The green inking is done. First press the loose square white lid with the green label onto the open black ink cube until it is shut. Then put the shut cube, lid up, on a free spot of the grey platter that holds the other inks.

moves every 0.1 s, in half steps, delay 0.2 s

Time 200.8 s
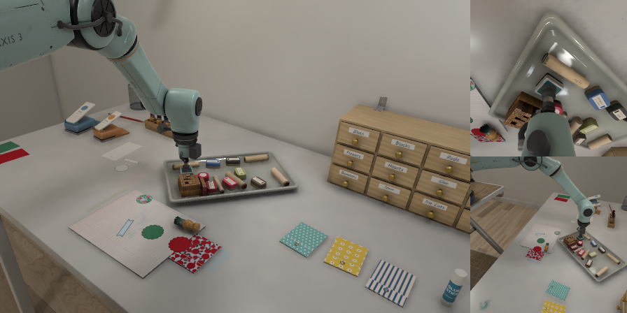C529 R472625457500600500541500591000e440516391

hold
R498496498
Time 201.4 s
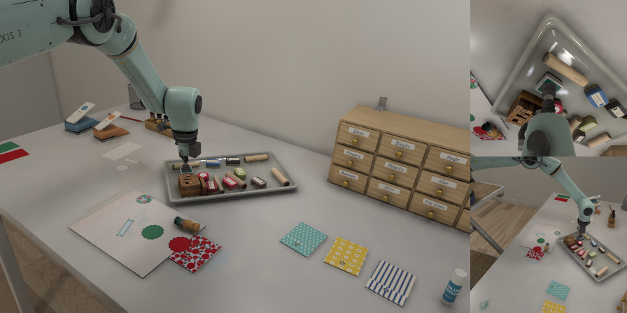C529 R472623456500600500541500591040e440514391

R489436474528500488500
R490446467534500487500
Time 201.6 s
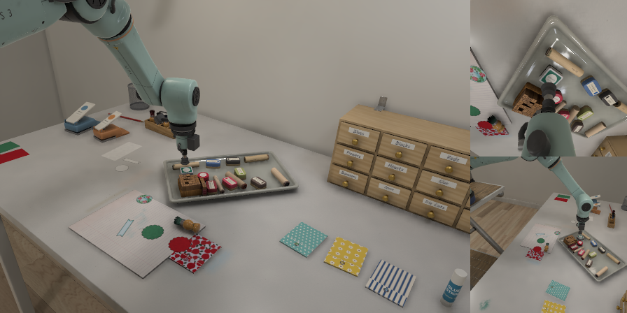C529 R472616455502600506541493591040e439506390

R487456464534500487500
R486462460534500487500
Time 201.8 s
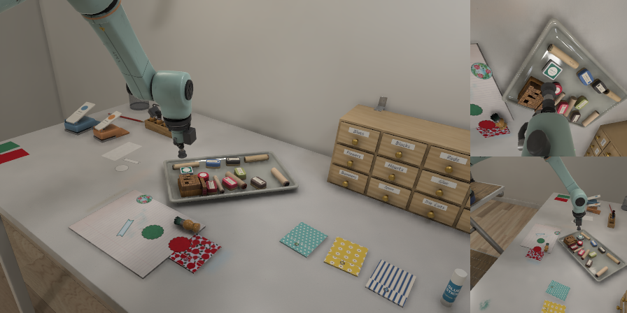C529 R470609452507598518540481590040e436495388

R483466456534500487500
R482472452534500487500
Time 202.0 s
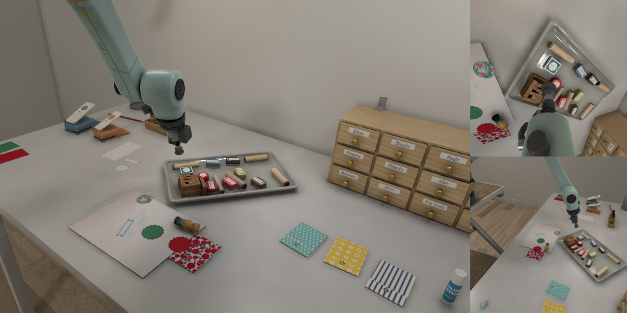C529 R469605448511594531539467586040e432486385

R484476452530500488500
R483480456523500491500e484476489
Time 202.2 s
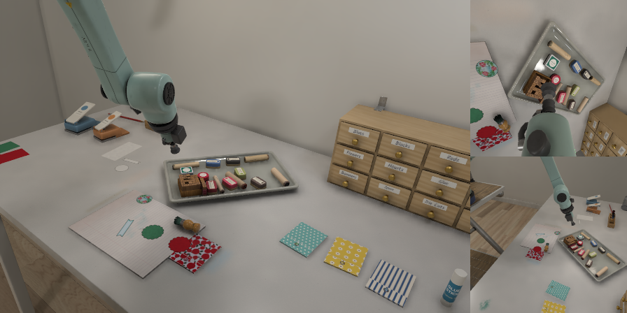C529 R467601443516589543537454581040e428479382

R489488474513500495500
hold
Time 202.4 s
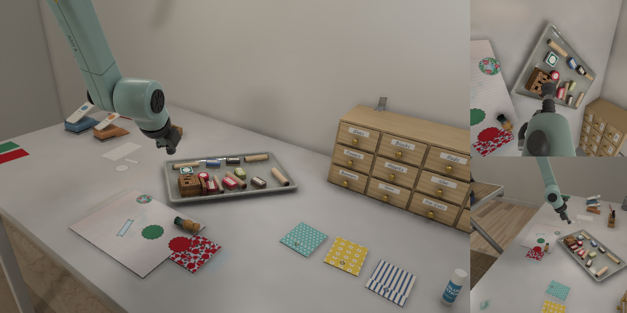C529 R466599437519583552535444576040e427475380

R500498498
hold
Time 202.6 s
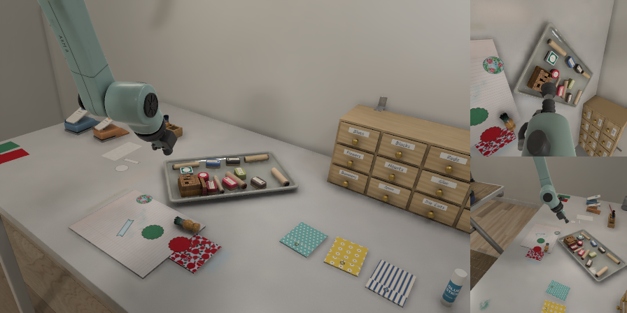C529 R465598435520581555534441573040e425474380

hold
hold
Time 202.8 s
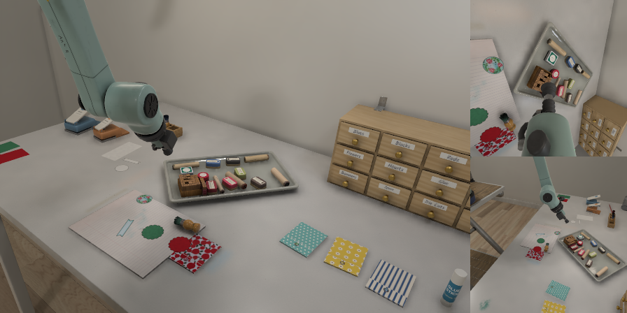C529 R465598435520581555534441573040e425474380

hold
hold
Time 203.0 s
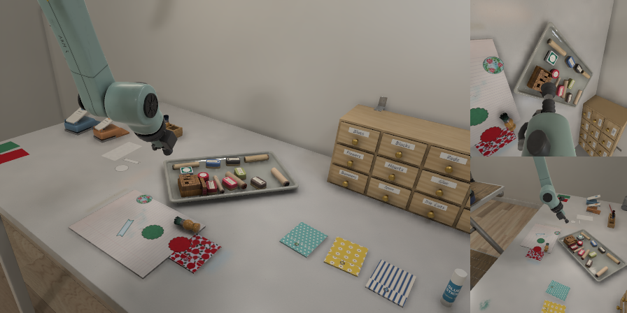C529 R465598435520581555534441573040e425474380

hold
hold
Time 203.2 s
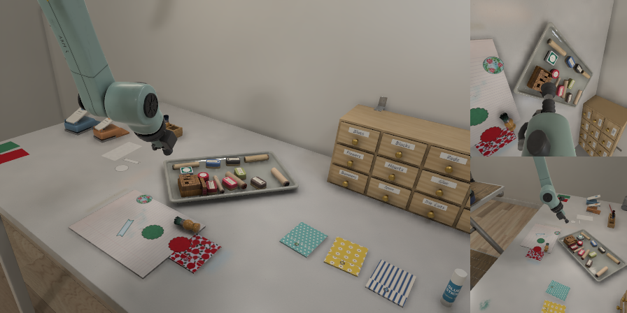C529 R465598435520581555534441573040e425474380

hold
hold
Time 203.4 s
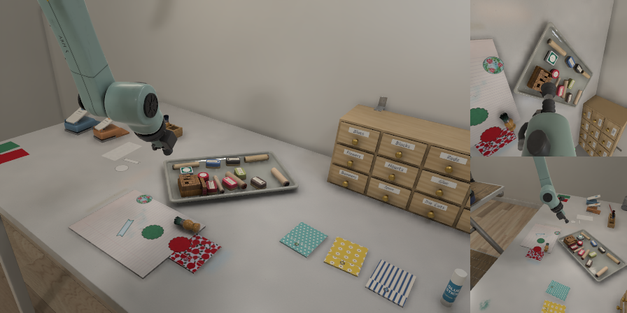C529 R465598435520581555534441573040e425474380

done
